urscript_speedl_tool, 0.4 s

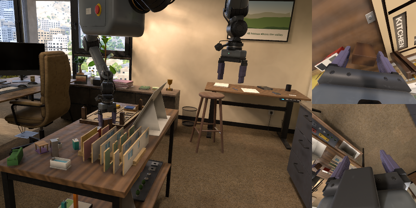R 332 142 1051, 0 100 0, 63 0 -78, 94. L -267 489 1379, 0 100 0, 76 0 65, 78. Base. Camera 544, 1 25 97, 100 -5 0

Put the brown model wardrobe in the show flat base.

speedl(in_tool([0.000, 0.000, 0.000, 0.00, 0.00, 0.00]), a=5) # right
rq_move(0) # right
speedl(in_tool([0.000, 0.000, 0.038, 0.00, 0.00, 0.00]), a=5) # left
rq_move(42) # left
set_base([0.000, 0.000, 0.000])
